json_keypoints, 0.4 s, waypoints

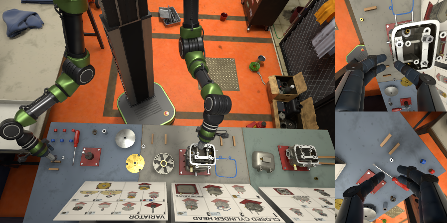R 323 -618 131, 0 0 -100, -94 -33 0, 25, tips 0 -22 145, 12 20 147, -12 20 147. L 626 20 251, 0 0 -100, 71 -70 0, 15, tips 0 14 144, 12 -18 147, -12 -18 147. Base. Camera 740 -254 1080, -34 23 -91, 48 88 4
{"right": {"points": [323.0, -618.0, 250.8, 344.6, -610.4, 130.8, 301.9, -625.3, 130.7], "thumb": [0.0, -21.8, 145.5], "index": [11.5, 20.5, 146.6], "middle": [-11.5, 20.4, 146.7]}, "left": {"points": [625.3, 20.0, 371.4, 638.3, 7.8, 251.5, 613.2, 32.7, 251.4], "thumb": [0.0, 14.5, 144.0], "index": [11.5, -17.8, 146.8], "middle": [-11.5, -18.2, 146.7]}, "base": [0.0, 0.0, 0.000]}

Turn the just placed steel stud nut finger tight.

{"right": {"points": [323.9, -618.1, 250.5, 345.8, -610.3, 130.5, 302.2, -625.5, 130.4], "thumb": [0.0, -22.0, 146.1], "index": [11.5, 20.8, 146.7], "middle": [-11.5, 20.8, 146.8]}, "left": {"points": [630.6, 9.3, 371.3, 647.2, -6.4, 251.3, 614.6, 25.8, 251.4], "thumb": [0.0, 24.2, 147.1], "index": [11.5, -18.1, 146.8], "middle": [-11.5, -17.7, 146.6]}, "base": [0.0, -0.1, -0.001]}
